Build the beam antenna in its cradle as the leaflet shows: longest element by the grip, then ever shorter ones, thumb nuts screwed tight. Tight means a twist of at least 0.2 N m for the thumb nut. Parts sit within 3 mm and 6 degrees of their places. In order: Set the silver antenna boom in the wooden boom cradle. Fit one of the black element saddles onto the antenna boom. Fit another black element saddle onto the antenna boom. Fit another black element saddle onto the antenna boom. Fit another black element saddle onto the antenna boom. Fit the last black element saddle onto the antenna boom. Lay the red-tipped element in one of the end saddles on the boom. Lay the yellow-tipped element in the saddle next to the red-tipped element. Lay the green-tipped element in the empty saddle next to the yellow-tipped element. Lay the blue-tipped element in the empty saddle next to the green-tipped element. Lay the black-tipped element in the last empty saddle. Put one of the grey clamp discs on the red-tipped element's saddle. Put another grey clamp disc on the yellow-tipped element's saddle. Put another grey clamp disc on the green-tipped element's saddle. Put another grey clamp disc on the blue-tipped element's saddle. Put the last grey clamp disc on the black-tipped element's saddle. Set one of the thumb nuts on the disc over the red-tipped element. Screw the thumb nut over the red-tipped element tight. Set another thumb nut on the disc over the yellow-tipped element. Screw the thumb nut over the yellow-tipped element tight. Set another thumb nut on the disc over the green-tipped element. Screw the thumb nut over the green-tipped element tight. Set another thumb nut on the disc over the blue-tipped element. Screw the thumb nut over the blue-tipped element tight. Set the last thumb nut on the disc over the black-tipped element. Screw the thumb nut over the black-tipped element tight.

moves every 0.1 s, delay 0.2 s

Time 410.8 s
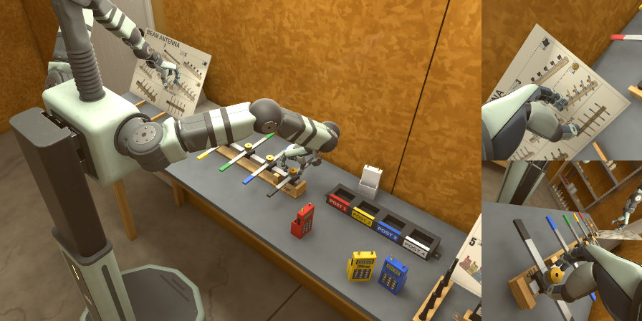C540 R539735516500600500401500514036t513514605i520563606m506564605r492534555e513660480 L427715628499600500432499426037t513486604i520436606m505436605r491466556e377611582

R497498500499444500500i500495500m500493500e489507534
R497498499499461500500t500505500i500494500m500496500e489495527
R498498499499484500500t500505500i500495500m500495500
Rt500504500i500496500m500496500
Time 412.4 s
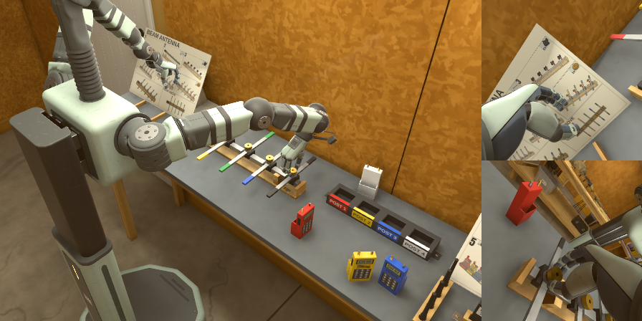C540 R539735516500600499420499441019t513522604i520555606m505553604r492534550e509663493 L427715628500600500432499426037t513486604i520436606m505436605r491466556e377611582

R498499499501556500500m500499500r500501499
R499498499501556500500t502509498i499494498
R499498500500556500500t503509498r500501499
R499499500500556501500
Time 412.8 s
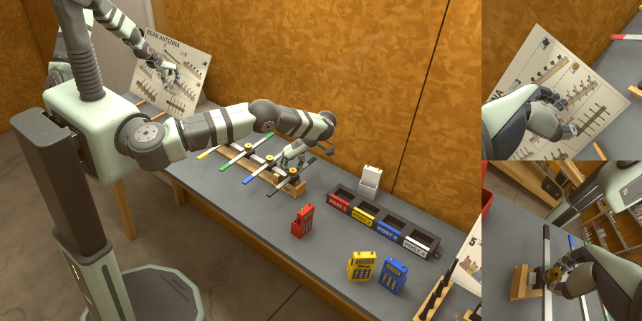C540 R539735516500600501402500519019t511522605i520554606m505554604r492535548e512655480 L427715628500600500432499426037t513486604i520436606m505436605r491466556e377611582

R499498499501556501500i500495499
R499498499501557500500
R499498499500557500500t504508499
R499498499500557500500t505507499r500500501
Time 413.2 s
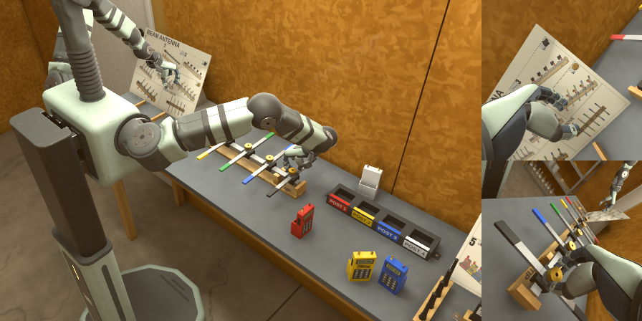C540 R539735516500600500451500587019t511522604i520554606m505553604r492536547e510640468 L427715628499600500432499426037t513486604i520436606m505436605r491466556e377611582

R499499499500557500500t505506499e490478483
R499499499500557500500t504505499i499496499m500501500
R498499499500556500500t503504499i499497499r500499502
R498499499500555500500r500499502
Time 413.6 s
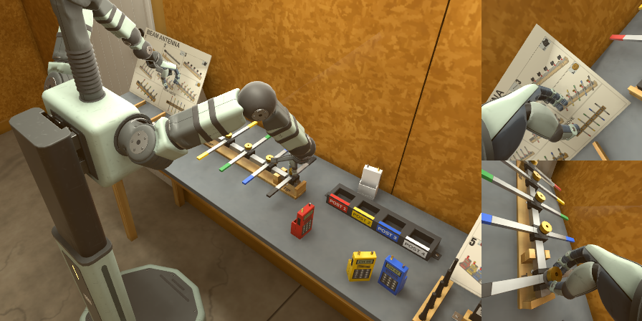C540 R540735515499600500526500597019t512522605i521554606m505553605r492536548e505630461 L427715628499600500432499426037t513486604i520436606m505436605r491466556e377611582

R498499500501551500500i499496499r500499502
R498499500500547500500t504506499i499494499m500499500
R498499500500546500500t504509498i499494498m500498499r500500499
R497499501500547500500r500501498
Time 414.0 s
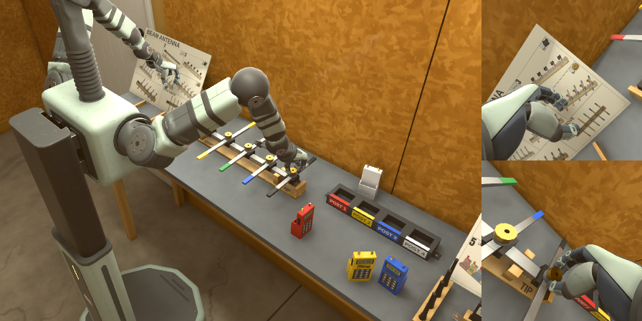C540 R539735514499600501587501549020t512522604i520555606m505554605r492535550e501625473 L427715628499600500432499426037t513486604i520436606m505436605r491466556e377611582

R497499501500549500500i499493498m500498499
R498499501500553500500t504509498i499492498m500498500
R498499501499556500500t504510498i498491498m500497500r500501499
R498500500499558500500
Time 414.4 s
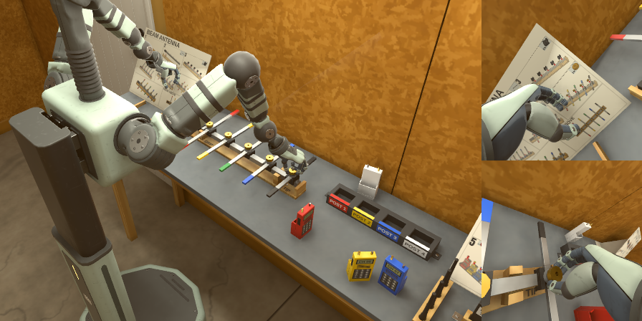C540 R539735514499600501598501478019t512523604i520555606m505554604r492536548e497628493 L427715628500600500432499426037t513486604i520436606m505436605r491466556e377611582

R497500500500558500500i498492498m500498499
R498500500500558501500t503508498i499494498m500500499
R498500500500555501500t502506499m500501500e496541527
R498500499500550501500t502505499i500495499r500499501
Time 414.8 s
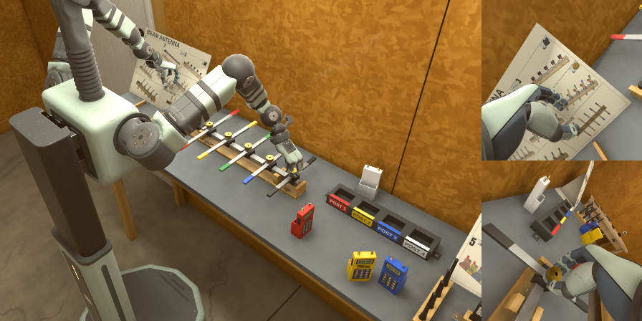C540 R539735515500600500536500407019t513522605i520555606m505552604r492536548e496641506 L427715628500600500432499426037t513486604i520436606m505436605r491466556e377611582

R499500500500545501500t501505499i500496499e492544521
R499500500501533500500t501503500i500498500
R500500500500517500500t501500500i499500500r500501499
R500500498500507500500t501499500i499500500r500501499
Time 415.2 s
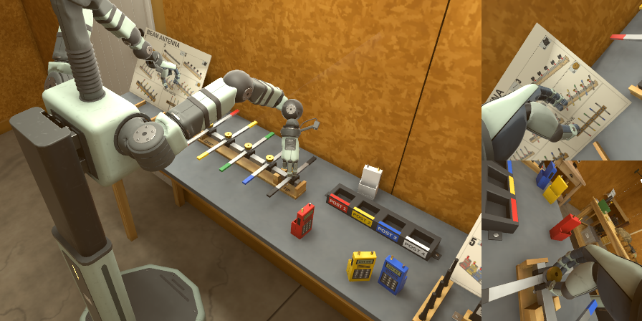C540 R539735515500600500474500403020t512522605i520554606m505553605r492535548e494657514 L427715628500600500432499426037t513486604i520436606m505436605r491466556e377611582

R499500498500502500500t501499500i499501500m500501500
Rt501499500
Rt501498500i500503500m500503500
R499499499t501494500i500508499m500506500r500499502
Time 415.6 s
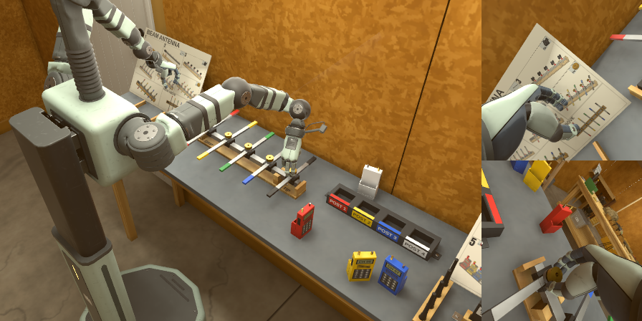C540 R539735515500600500464500407023t513520605i520556606m505554605r492536548e493659514 L427715628500600500432499426037t513486604i520436606m505436605r491466556e377611582

Rt500494499m500508500r500499504
Rt500497499r500499504
R498500498500499500500t499499500r500499504
R498500497500496500500r500499504
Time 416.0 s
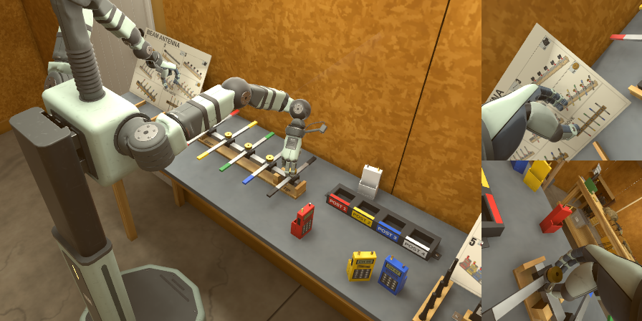C540 R539735515500600500464500407035t513515605i519563605m505561605r492535550e493659515 L427715628500600500432499426037t513486604i520436606m505436605r491466556e377611582

R499499496500480500500e500478496
R499499496500462500500i500499500r500499502e499460492
R498498498501452500500
R499498499501446499500
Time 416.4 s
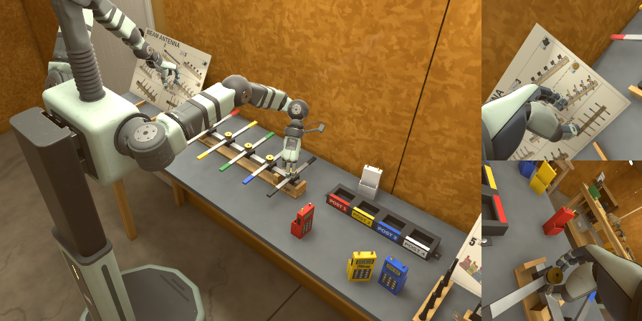C540 R539735515500600500485500401037t512514605i519564605m505563605r492534555e493649512 L427715628500600499432499426037t513486604i520436606m505436605r491466556e377611582

R500499499500445499500
R500500499500444499500
R501500499500444499500
R501499499501445499500
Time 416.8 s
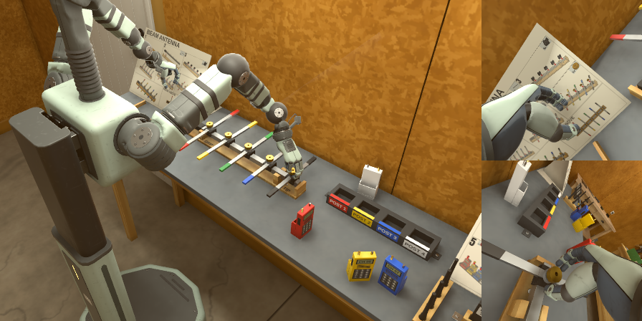C540 R539735515499600500563500422036t512514605i519563605m505563605r492534555e491632505 L427715628500600500432499426037t513486604i520436606m505436605r491466556e377611582

R501499498501447499500
R501499498501450499500
R502499499500452499500
R502499499500454499500
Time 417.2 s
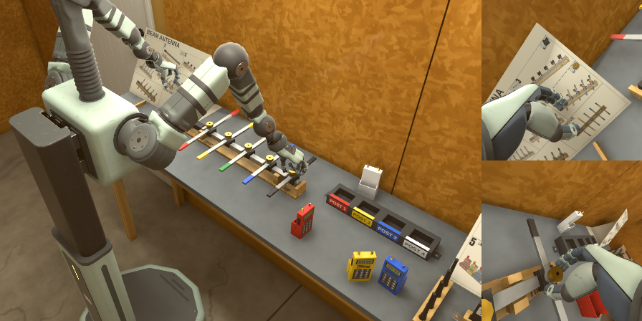C540 R539735514499600500600501503036t512514605i519563605m505563605r492534555e493624493 L427715628500600499432499426037t513486604i520436606m505436605r491466556e377611582

R502499499500453499500
R501499499500451500500
R501499500500448500500
R501499500501446499500e517520472
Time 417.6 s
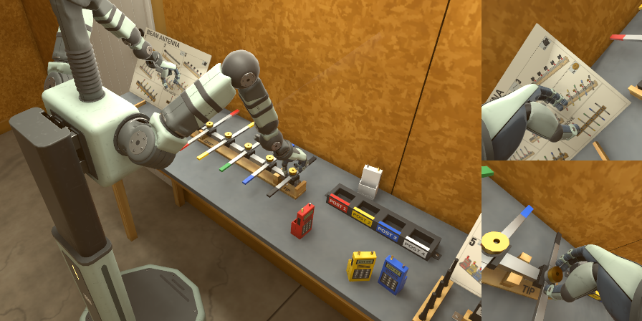C540 R539735515499600500579501561036t512514605i519563605m505563605r492534555e500624475 L427715628500600500432499426037t513486604i520436606m505436605r491466556e377611582

R500500500500445499500
R499500500500444500500
R499500500500444500500
R498499500500444500500
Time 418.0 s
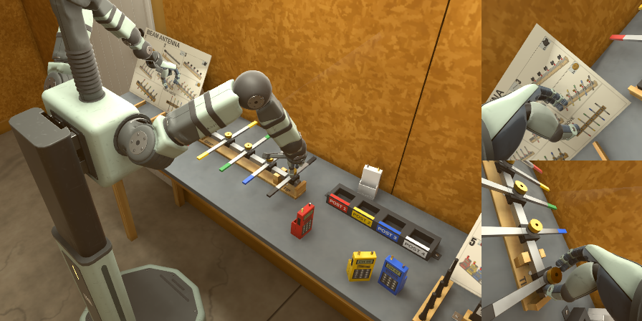C540 R539735516500600500498500600036t512514605i519563605m505563605r492534555e507633468 L427715628500600500432499426037t513486604i520436606m505436605r491466556e377611582

R497499500500444500500
R496500499500444499500
R496500498499445499500
R497499498499445499500e504541518
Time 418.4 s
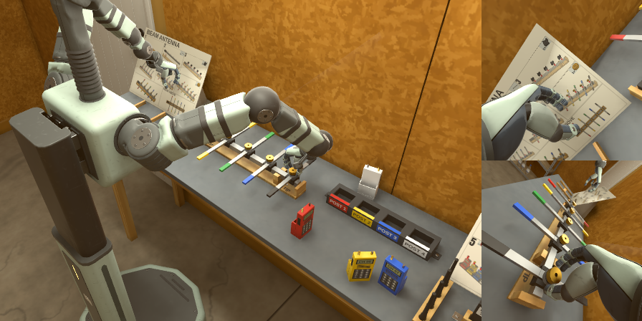C540 R539735516500600501429499571036t512514605i519563605m505563605r492534555e512649475 L427715628500600500432499426037t513486604i520436606m505436605r491466556e377611582

R498499498499446500500
R497499499499445500500
R497499499499446499500t500502499e491515532
R497499499500445499500t500506499i500496500m500496500e488502533
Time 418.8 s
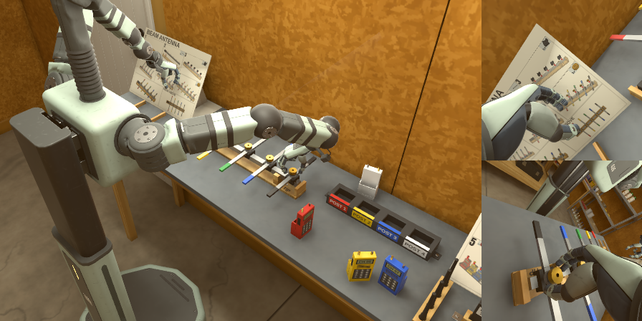C540 R539735516500600501400500493036t512514605i519563605m505563605r492534555e512664484 L427715628500600500432499426037t513486604i520436606m505436605r491466556e377611582

R498499498500445499500t500509500i500493501m500493501e485496534
R498499498499464500500t500510500i500490500m500490500
R498498498499487500500t500505499i500497499m500498499
R499499497t501515495i499495497m500495497r500500498
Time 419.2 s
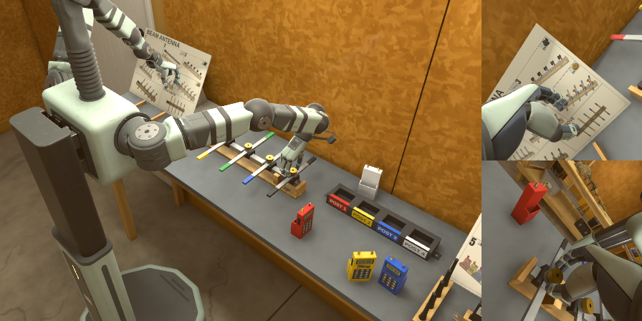C540 R539735515500600500439500421023t513521605i520557606m505557605r492534555e506663497 L427715628500600499432499426037t513486604i520436606m505436605r491466556e377611582

R499499498500500500500t503527489i499490496m500491495
Rt504531487i499487496m500488495r500500497
Rt504530486i498485495m499486494
R497499498500511499500t504530487m499485494r500500498
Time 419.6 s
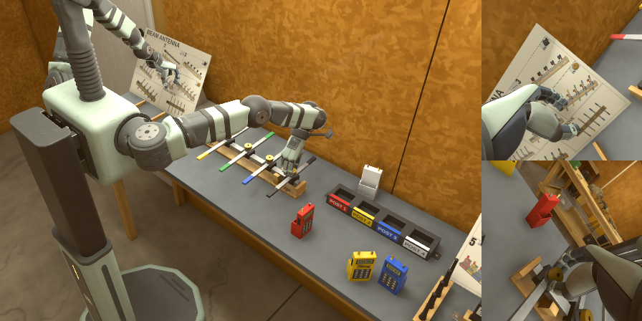C540 R539735515499600500440500420019t513524603i520555604m505556604r492534553e506664497 L427715628499600500432499426037t513486604i520436606m505436605r491466556e377611582

R497499499500533499500i498485495r500500498
R497499499500550500500t503530486r500500498
R497499499501556500500r500500498
R498499500501556500500t503530487i498487496m500487495r500500498
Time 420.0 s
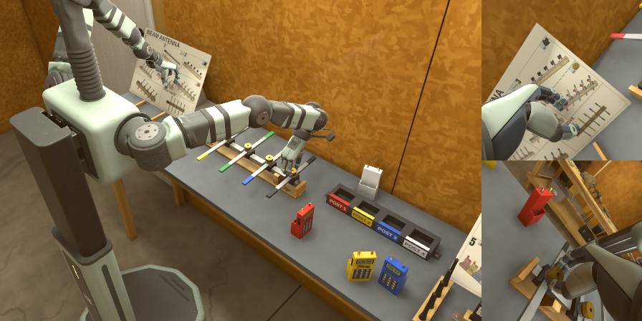C540 R539735515500600500418500443018t514524604i520555604m504554604r492534551e509661491 L427715628500600500432499426037t513486604i520436606m505436605r491466556e377611582

R498499500500556501500t504528488i497488496m500488495r500501498
R497499500500556501500t504527488
R498498501501556500500t504526489i497489496m501489495r500501499
R498498501501556500500t504525490i498489497m501490496r500501499
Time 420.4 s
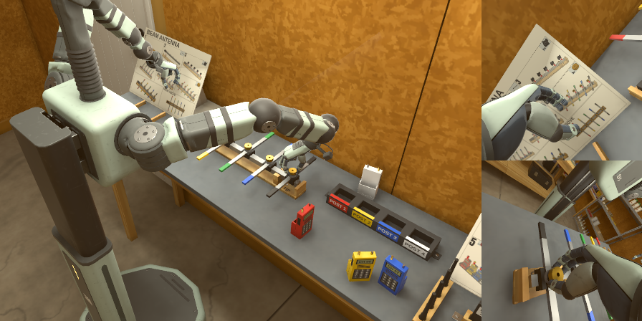C540 R539735515500600500403500524017t512524604i520554604m504554604r492534548e512652477 L427715628500600500432499426037t513486604i520436606m505436605r491466556e377611582

R498498500501556500500
R499498500501555500500t503524491i498489497r500501499
R499499500500555500500e491476474
R499499499500555500500t503523492i498490497m500490496
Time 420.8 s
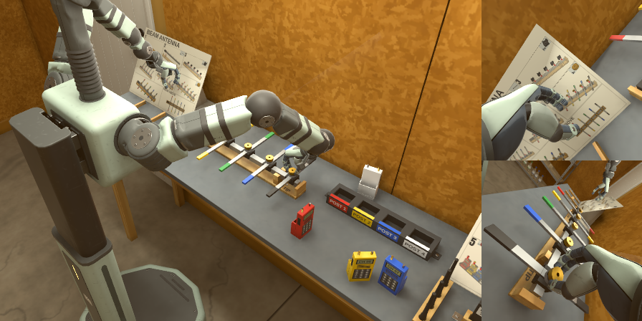C540 R539735515500600500464500593018t512524604i520555605m505554604r492536547e509638465 L427715628500600500432499426037t513486604i520436606m505436605r491466556e377611582

R499499499500556500500t503522492
R499499498500555500500t504521492
R499499498500553500500m500490496
R499499499500551500500
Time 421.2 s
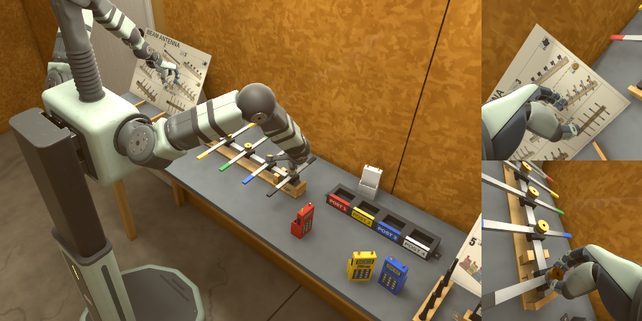C540 R539735515500600500537500593018t512524604i521555605m505555604r492536547e505630459 L427715628500600500432499426037t513486604i520436606m505436605r491466556e377611582

R498499499501547500500
R498499499501545500500
R498500499500545500500
R498500499500546500500t503522491i497488496m500489495
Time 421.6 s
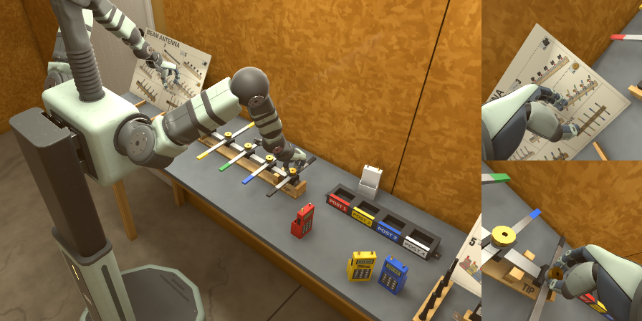C540 R539735515500600500594500535018t513525604i521556605m505555604r492536547e502625474 L427715628499600500432499426037t513486604i520436606m505436605r491466556e377611582

R498500498500548501500
R498500498500552501500t503522492
R498500498500554501500t502520493i498489497m500490496
R499500497500555501500t501516495i498491497m500493497
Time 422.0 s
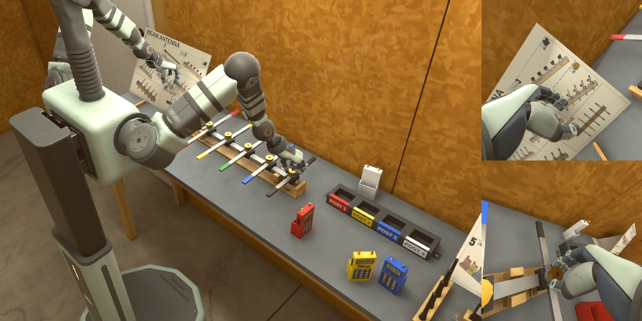C540 R539735515500600500593500463018t514525604i520556605m505555604r492536547e497630494 L427715628500600500432499426037t513486604i520436606m505436605r491466556e377611582

R499500497500556501500
R498500497500556501500t502519493i498491497m500492496
R498501498500554501500t505522492i498490497m500491496e493538529
R501500498500551500500t506526490i498487496m499492497
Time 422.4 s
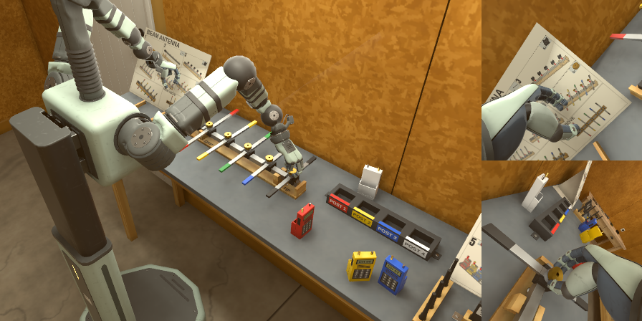C540 R539735515500600500543500410018t511524604i520555605m505553604r492536547e496642505 L427715628500600500432499426037t513486604i520436606m505436605r491466556e377611582

R501499499500544500500t506519493i498491497m499494498e492544522
R501499499501529500500t504505499i499498499m500499499
R501499499500514500500t504498501i499500500m501502500
R501499497500506500500t503496501i500501500m501503501
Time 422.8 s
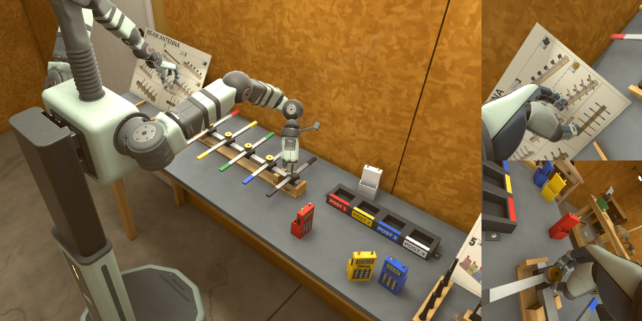C540 R538735515500600500473500404013t507527603i520555605m504550602r492536547e493657514 L427715628500600499432499426037t513486604i520436606m505436605r491466556e377611582

Rm500503501
Rt503498500i500501500
R501499497t502496500i500503500m500504500
Rt503492500i500507500m500509501r500499503
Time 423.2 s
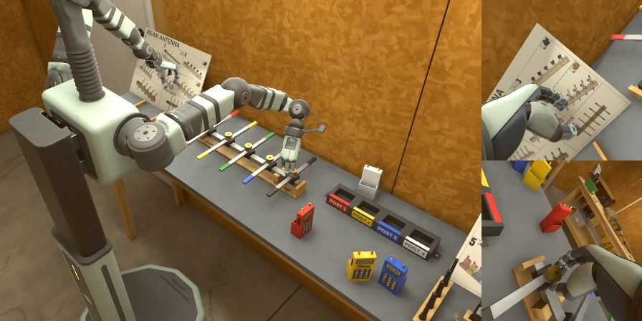C540 R539735515500600500465500407020t509522604i520557605m505553603r492536547e493659515 L427715628500600500432499426037t513486604i520436606m505436605r491466556e377611582

Rt503492500m500511501r500499504
R500499497500499500500t502496500i500503500m500507501r500499505
R501499497500497501500m500502501r500499505
R501499496500484501500t500500501r500499504e500485497
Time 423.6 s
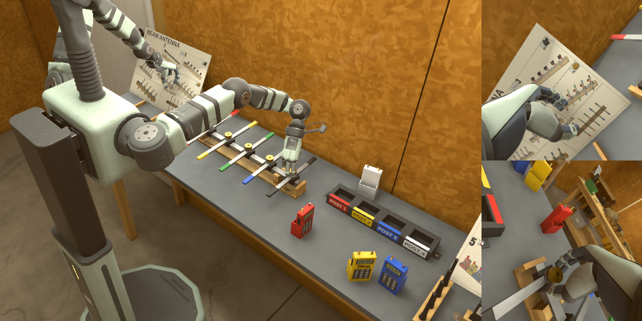C540 R539735515500600500465500406036t512515604i520564605m505564604r492535551e493659514 L427715628500600500432499426037t513486604i520436606m505436605r491466556e377611582

R499500496500466500500r500499503e500464493
R498499498501455499500
R497498499501449499500
R498498500500446499500
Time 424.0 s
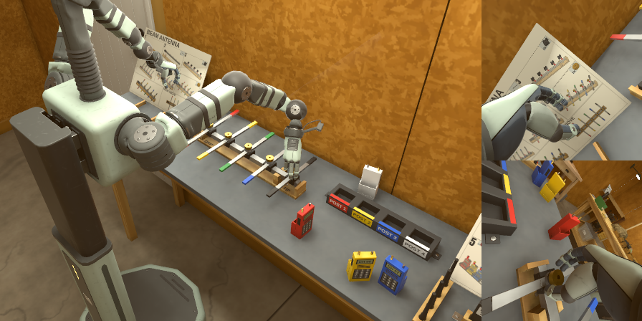C540 R540735514499600500500500400036t512514605i520563605m505563605r492534555e494646510 L427715628500600499432499426037t513486604i520436606m505436605r491466556e377611582

R499499499500445499500
R500500499500444499500
R500500499501444499500
R500499499501446500500
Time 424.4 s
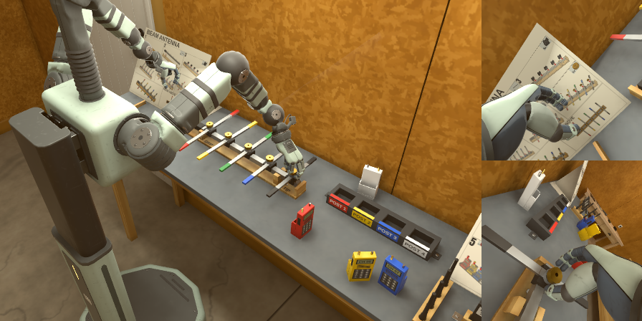C540 R539735514499600500574500433036t512515605i520563605m505563605r492533555e491630503 L427715628500600499432499426037t513486604i520436606m505436605r491466556e377611582

R500499499500450500500
R501499499500452499500
R501499499501452499500
R501499499501453499500
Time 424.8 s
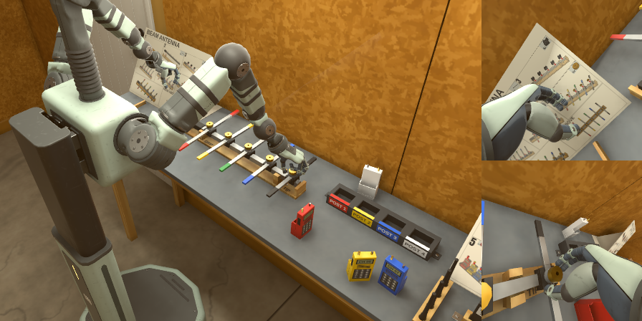C540 R539735514499600499599501516036t512515605i520563605m505563605r492533555e495623489 L427715628500600499432499426037t513486604i520436606m505436605r491466556e377611582

R502499499500452499500
R502499499500450500500
R500499500500447500500t500504499i500497500m500497500
R500500500500445500500t500508499i500494500m500494500
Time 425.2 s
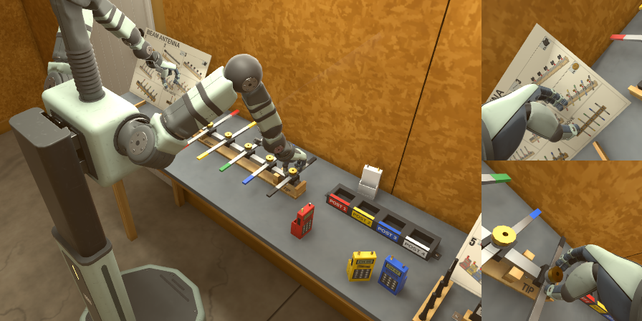C540 R539735515500600499569501572036t512515605i520563605m505563605r492533555e502625472 L427715628500600500432499426037t513486604i520436606m505436605r491466556e377611582

R500500499500457500500t500511500i500491500m500491500
R499499498500478500500t501502500i500499500m500499500
Rt501512497i499495499m500495498r500501499
Rt503524491i498489496m500490495r500500498
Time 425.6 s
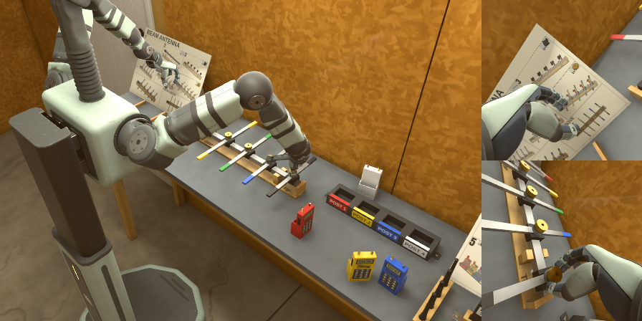C540 R540735515500600500506500600023t512522605i520558605m505557605r492533555e506631469 L427715628499600500432499426037t513486604i520436606m505436605r491466556e377611582

Rt503531486i498483495m499485494r500500497
R499499500
Rt504530486i498482494m499485494r500500498
R500499502m500485494r500500498
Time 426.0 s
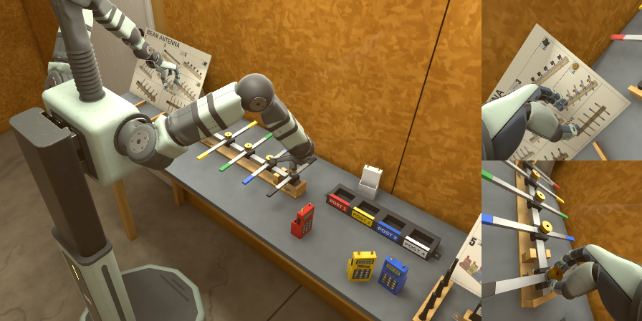C540 R539735515500600500506500600019t512525603i520557605m505556604r492534553e506631469 L427715628500600500432499426037t513486604i520436606m505436605r491466556e377611582

Rt507529487i497481493m500486494r500500498
Rt507525490i497483495m501491497r500500498
Rt507518494i497487496m501494498r500500498
Rr500501498
